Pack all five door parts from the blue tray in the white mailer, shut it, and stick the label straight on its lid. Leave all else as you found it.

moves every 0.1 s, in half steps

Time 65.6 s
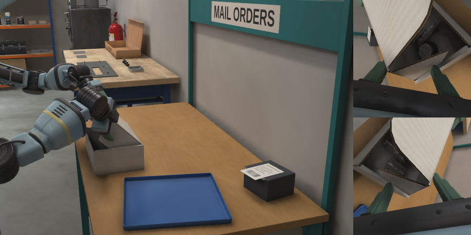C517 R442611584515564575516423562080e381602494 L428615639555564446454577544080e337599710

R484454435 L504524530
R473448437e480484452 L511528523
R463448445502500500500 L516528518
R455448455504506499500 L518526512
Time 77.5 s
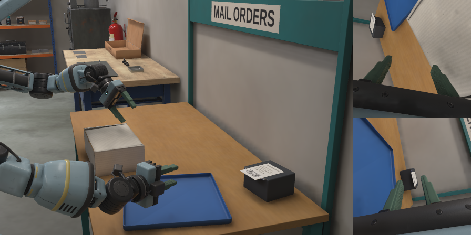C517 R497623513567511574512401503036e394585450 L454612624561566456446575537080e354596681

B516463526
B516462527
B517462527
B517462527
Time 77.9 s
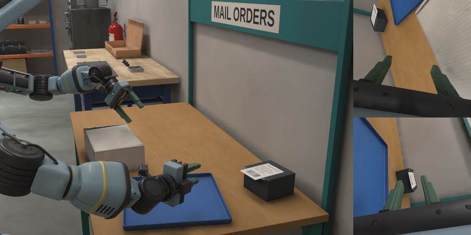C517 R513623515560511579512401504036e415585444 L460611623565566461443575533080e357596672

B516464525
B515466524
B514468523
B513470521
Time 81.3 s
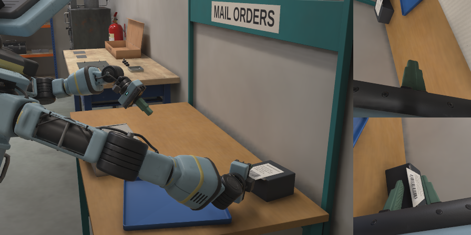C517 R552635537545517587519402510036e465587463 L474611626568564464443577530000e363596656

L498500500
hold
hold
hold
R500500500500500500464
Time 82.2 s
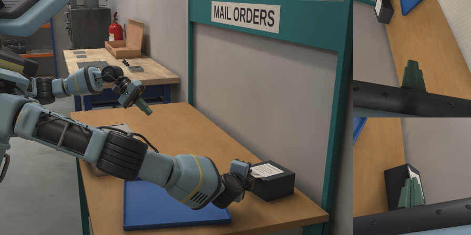C517 R552634537546517587518402509000e466587462 L473611626568564464443577530000e362596656

hold
hold
hold
R491478496
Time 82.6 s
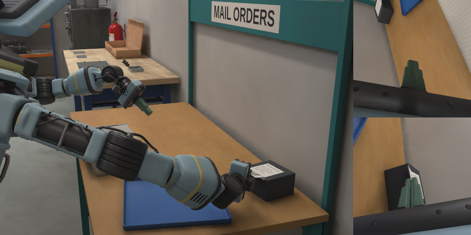C517 R552634537546517587518402510000e465587462 L473611626568564464443577529000e362596656

R481448492
R468418487500500500500
R461406491
R444418510500498498500e481448438
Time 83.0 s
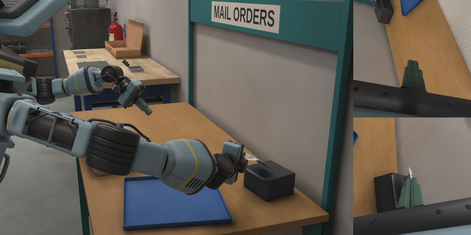C517 R545617536546517587518402509000e463577449 L473611626568564464443577530000e362596656

R426440531500496498500
R411466548502494498500
R412480556
R423492551502496498500
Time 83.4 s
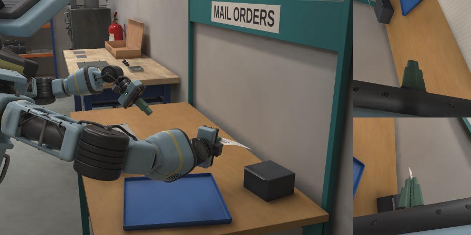C517 R527610546544516589517402509000e458575440 L473611626568564464443577530000e362596657

R435494543503496497500
R442494538501496496500
R442494538500496498500
R442492538502496498500
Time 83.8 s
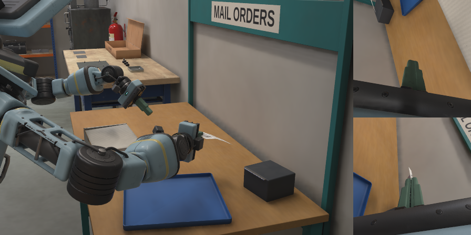C517 R514609555541515590515402509000e454587439 L473611626568564464443577530000e362596657

R445494535
R439492542502498498500
R426492555503496497500e472582533
R418494564e474582545
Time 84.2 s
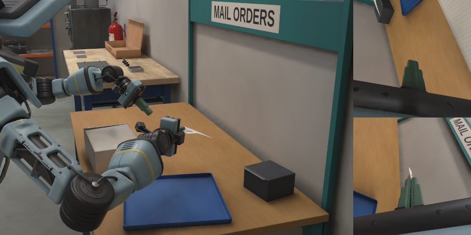C517 R499607565539513591513401508000e448605443 L473611626568564464443577530000e362596657

R417496568502498498500e473582557
R418498572502498498500e466586572
R422498575e458588587
R423500577500498498500e448586597
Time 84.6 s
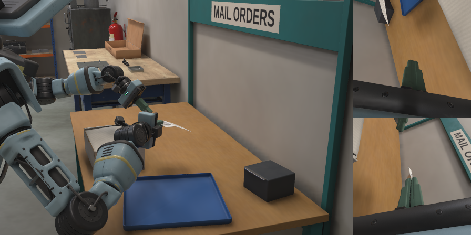C517 R482607581538511592512401507000e441623458 L473611626568564464443577530000e363596657

R423502579500496498500e438580605
R425502578e431566606
R426504576500498498500e421558605
R436502566500498498500e420544595
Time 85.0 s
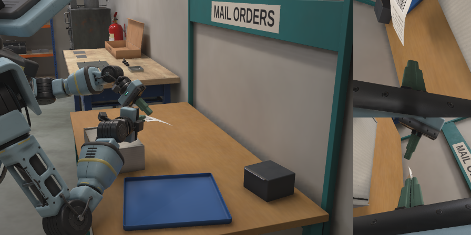C517 R466607597536510593510401507000e426638481 L473611626568564464443577530000e362596657

R452502549500498500500e437526570
R471500528
R487502511
hold
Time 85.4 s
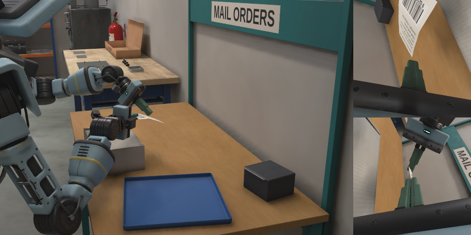C517 R460607603536510593510401507000e417642491 L473611626568564464443577530000e362596656

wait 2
B499501499
B497505497
R500500500 B495510493
B492516489
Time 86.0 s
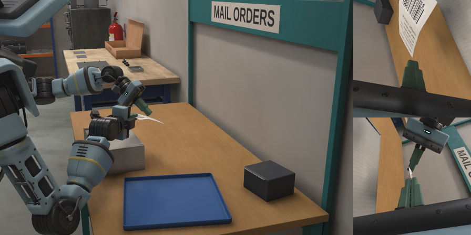C517 R459607602537510592511401507000e415642491 L472611625568564464443577530000e362596657

B489521486
B486525484
B484528481
B482532478
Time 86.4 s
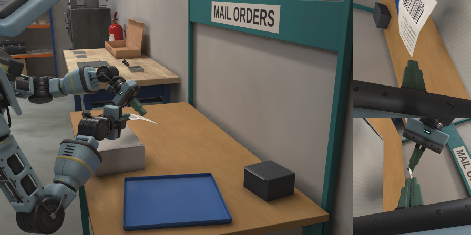C517 R452607603541510591511401506000e403642493 L467611625566564461445577533000e358596662

B481535476
L500500502 B481536476
B480537475
B480537475
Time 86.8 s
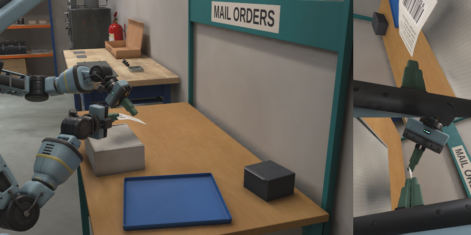C517 R442607603548510587511401505000e384642498 L458611625563564456447577537000e352596670

B481536475
B481535476
B482533477
B484530480
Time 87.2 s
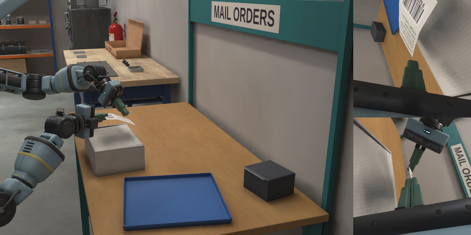C517 R432607605554510584512401505000e367642503 L449611625559564451450577540000e347596677

B486527482
B488522485
B490517488
B493512492
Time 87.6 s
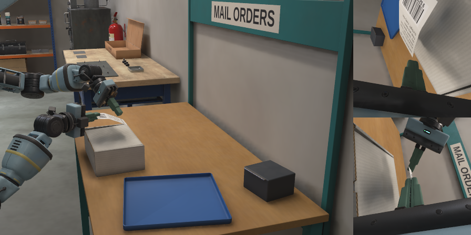C517 R426607606558510581512401504000e356642508 L444611625557564449452577543000e344596682

B496507495
hold
hold
hold
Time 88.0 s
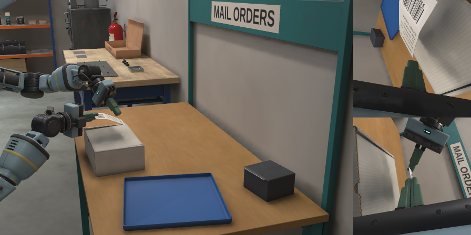C517 R425607606559510580512401504000e354642509 L443611625557564448453577543000e344596683

hold
hold
R500520508e484506509
R503542515500498500500e470510516 L503502497
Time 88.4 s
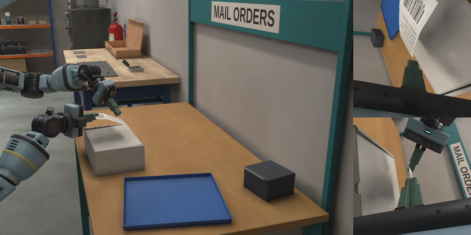C517 R425609607558510580512401504000e353642510 L443611625557564448453577543000e344596683

R502556517e460514522 L513508478
R503558515e458512523 L524518458
R500548508e463510518 L528530447
R500536502e478504505 L527538451
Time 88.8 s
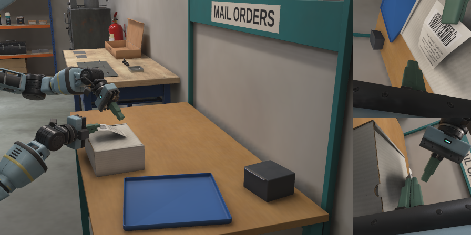C517 R425620610558510581512401504000e345645514 L447615618557564448453577543000e348597678

R500532500e486504499 L517544469
R500526500e488502499 L507542489
R500516500e492502500 L500540500
R500504500500498500500e498500502 L498532500
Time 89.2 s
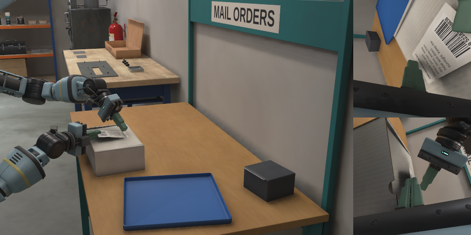C517 R425625610558510581512401504000e342645514 L450624614557564448453577543000e349601673

L498526500
R500500500 L500518500
hold
hold
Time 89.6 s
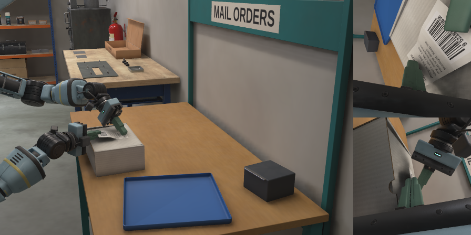C517 R425626610557510581512401504000e342645514 L449627614557564448453577543000e348602673

R500500500500500500514
hold
hold
R500500500
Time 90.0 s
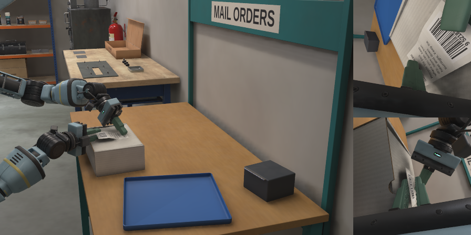C517 R425625610557510581512401504014e342645514 L449627614557563448453577543000e348602673

R498500498
R492498488
R485496476
R479490458 L502510502
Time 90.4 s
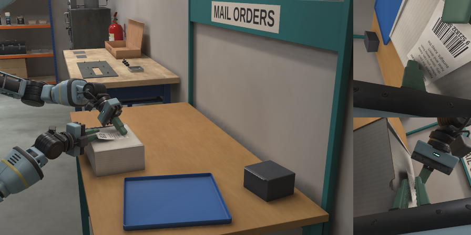C517 R423625607557510581512401504014e340646512 L449627614557563448453577543000e348602673

R485486448
R501476433
R512468417 L502508502502500502500
R518460408 L502496502
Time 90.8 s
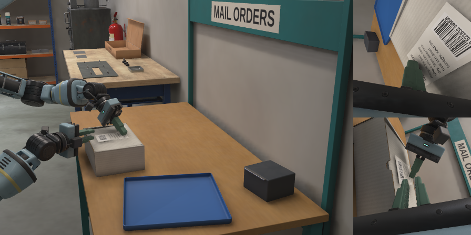C517 R422620593557510581512401504014e340645499 L449627614557564448453577543000e348602673

R521460406 L498486502
R520460412 L485482495
R516462418500500498500 L468488489
R511470433 L458498487
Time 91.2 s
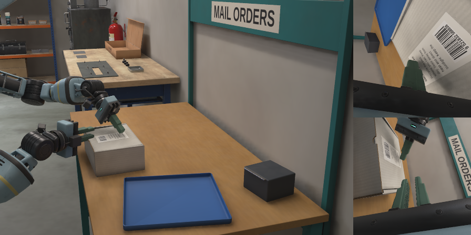C517 R426612573557510581512401504014e345639481 L446625613556564448453577543000e347602675

R508480453 L460506487
R505490477 L475514490
L493518496
L500520500
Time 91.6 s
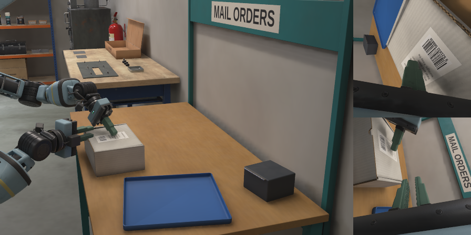C517 R427609567557510581511401504014e345636474 L440627611556564448453577543000e344604677

L500516500
L500512500
hold
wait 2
R502500500
